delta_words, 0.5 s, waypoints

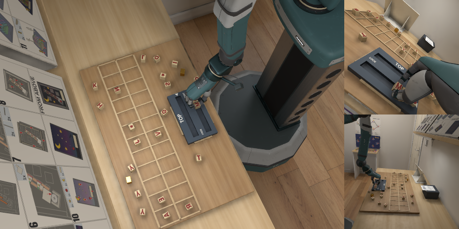R 112 1158 533, 4 100 -8, -92 1 -40, 8, tips 15 30 125, 15 62 126, 7 43 71. Base. Camera 1206, 2 92 39, 100 -2 0

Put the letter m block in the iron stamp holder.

R left 2 down 2 away 4 tipaway 0 open 1t500499500i500501500m500500501 B501500500
